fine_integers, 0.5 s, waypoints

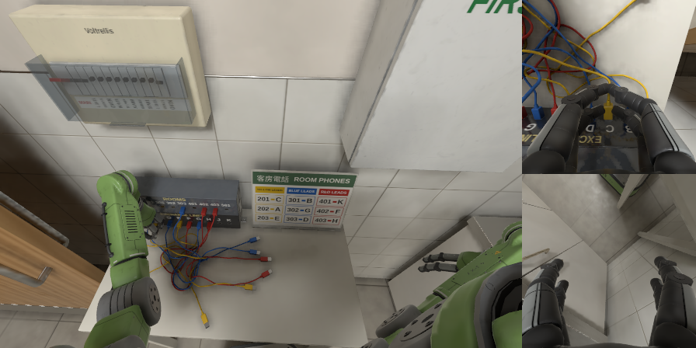R 243 -561 981, 0 0 -100, 77 64 0, 126, tips 18 -74 147, 18 74 147, -18 74 147, -18 -74 147. L 526 335 921, -2 0 -100, 16 99 -1, 0, tips 19 3 147, 18 -6 148, -18 -13 146, -18 11 146. Base. Camera 112 -9 1654, 66 -7 -75, -11 -99 0
24269,-56086,98076,13308,28434,35,12610,1843,-7384,14667,1842,7366,14673,-1842,7366,14673,-1842,-7366,14673,52625,33517,92078,-2502,-31122,81,0,1879,321,14653,1842,-559,14793,-1842,-1255,14575,-1842,1147,14591,0,0,0

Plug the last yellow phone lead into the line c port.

24210,-56129,98064,13308,28434,45,12610,1843,-7381,14669,1842,7362,14674,-1842,7362,14674,-1842,-7362,14675,53555,33753,88833,-2577,-31302,-16,0,1863,-2756,12420,1842,3985,11079,-1842,2924,11684,-1842,-3041,11598,-2,-5,0
